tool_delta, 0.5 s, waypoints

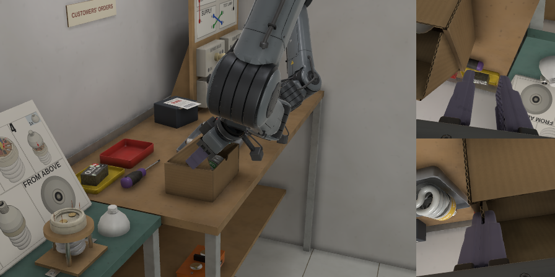R 60 550 1408, -70 65 29, -37 1 -93, 2. L -28 514 1175, -54 73 42, -50 12 -86, 28. Base. Camera 661, 0 37 93, 100 0 0

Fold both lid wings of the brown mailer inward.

R500500501500501500498 L444509551539527498557 B500500500
